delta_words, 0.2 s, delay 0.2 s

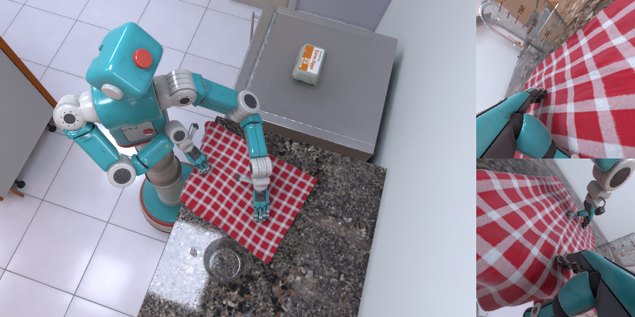R -98 1201 446, -2 100 1, 76 2 -65, 63, tips 10 -7 81, 14 67 83, 2 70 83, -8 70 80, -18 69 67. L 92 1214 302, 1 100 0, -6 0 100, 63, tips 10 25 70, 13 -87 70, 3 -87 71, -8 -88 68, -20 -83 54. Camera 2122, 2 93 36, 100 -3 0

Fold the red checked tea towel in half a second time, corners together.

R left 1 down 2 tipaway 0i500503499m502494501r500500500l500500501 L left 1 down 2 away 1 tipaway 0t500499499i500500500m501503503r500500500l500500500
